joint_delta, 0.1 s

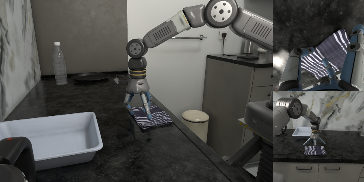R joints 28 55 65 0 60 144, 459 -230 851, 0 1 -100, -99 -14 0, 34, tips 0 -24 123, 96 0 109, 0 24 123, -96 0 109. Torso joints 184. Camera 636 452 1134, -23 -93 -28, -97 25 -1

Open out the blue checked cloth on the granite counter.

R498507507495484500501t500500500i500500500m500500500r500500500
